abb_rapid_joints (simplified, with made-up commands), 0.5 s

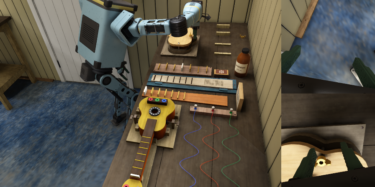R joints 141 69 -114 101 -81 89 72, 473 -429 999, 0 0 -100, -68 -74 0, 51. L joints 25 3 26 25 -111 35 49, 260 272 361, 38 -36 -85, -70 -72 -1, 110. Torso joints 424. Base. Camera -680 -1447 1825, 40 63 -66, 79 -60 -10
T_ROB_R: MoveAbsJ [141.3,69.5,-114.4,101.0,-81.0,89.1,72.0], v10, fine, tool0;
T_ROB_R: g_MoveTo 51.4;
T_ROB_L: MoveAbsJ [24.9,3.3,26.3,25.2,-111.1,35.0,48.6], v10, fine, tool0;
T_ROB_L: g_MoveTo 110.0;
Set_torso [423.5];
Set_base [0.0,0.0,0.0];

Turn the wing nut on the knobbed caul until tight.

T_ROB_R: MoveAbsJ [142.0,76.0,-112.9,107.1,-82.8,91.7,55.3], v80, fine, tool0;
T_ROB_L: MoveAbsJ [25.0,3.3,26.3,25.1,-111.1,35.0,48.5], v10, fine, tool0;
Set_base [0.0,0.1,0.0];
